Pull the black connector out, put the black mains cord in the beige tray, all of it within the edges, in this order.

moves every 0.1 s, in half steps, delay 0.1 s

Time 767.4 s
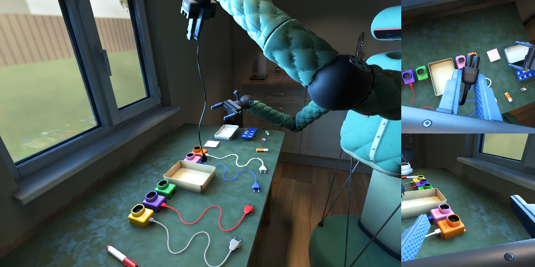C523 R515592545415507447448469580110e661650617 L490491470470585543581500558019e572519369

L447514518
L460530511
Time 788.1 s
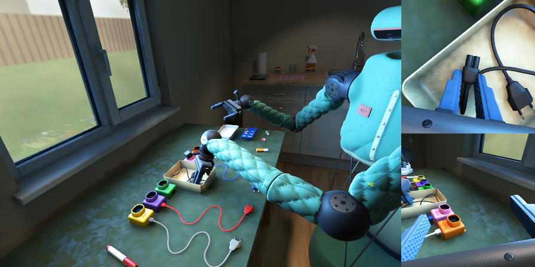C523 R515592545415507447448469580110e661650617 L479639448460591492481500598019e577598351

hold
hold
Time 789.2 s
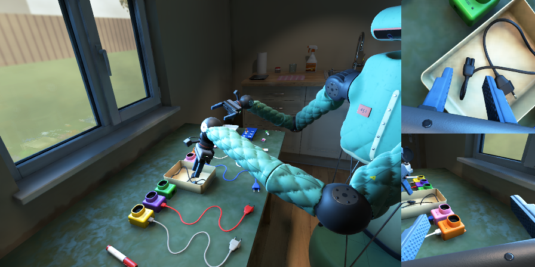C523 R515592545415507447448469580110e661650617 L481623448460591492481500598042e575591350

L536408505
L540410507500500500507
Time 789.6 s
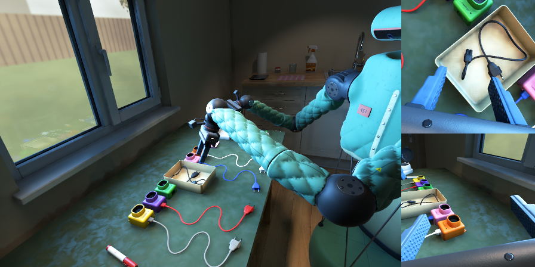C523 R515592545415507447448469579110e661650617 L487607449460591492481500598058e574583348

L524446501
L514470502
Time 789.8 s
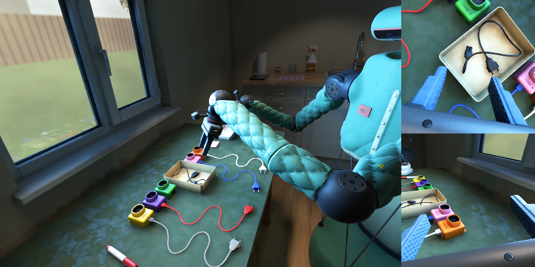C523 R515592545415507447448469580110e661650617 L491598450460591493481500598058e574580348

L508484500
L504492500502500500503
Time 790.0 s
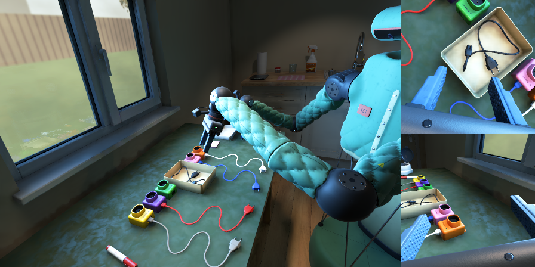C523 R515592545415507447448469580110e661650617 L492596450460591492481500598058e574579348

hold
hold
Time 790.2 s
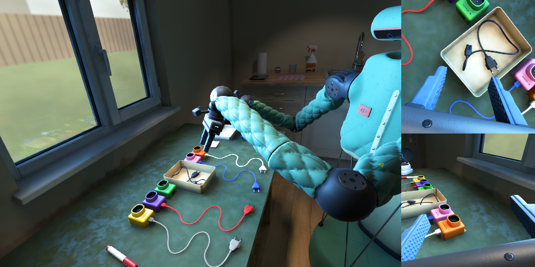C523 R515592545415507447448469580110e661650617 L492595450460591493481499598058e574579348

hold
hold
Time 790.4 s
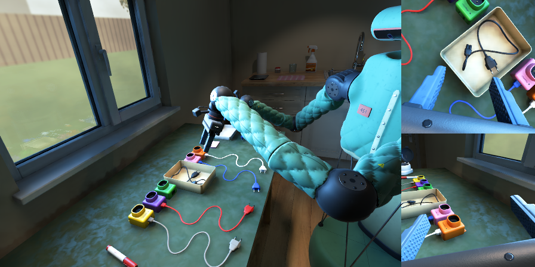C523 R515592545415507447448469579110e661650617 L492595450460591493481499598061e574579348

hold
hold
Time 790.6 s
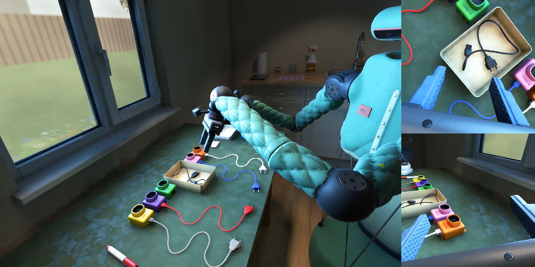C523 R515592545415507447448469579110e661650617 L492595450460591493481499598061e574579348

hold
hold
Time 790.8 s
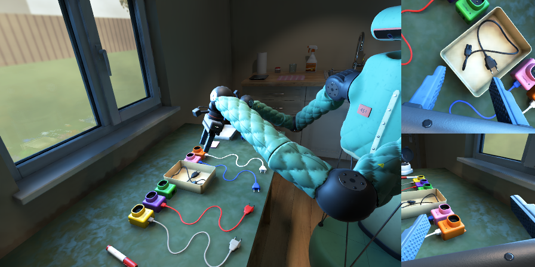C523 R515592545415507447448469579110e661650617 L492595450460591493481499598061e574579348

hold
hold
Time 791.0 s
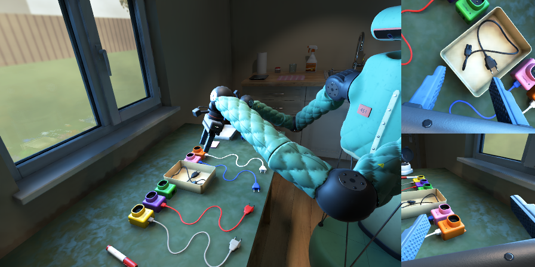C523 R515592545415507447448469579110e661650617 L492595450460591493481499598061e574579348

done
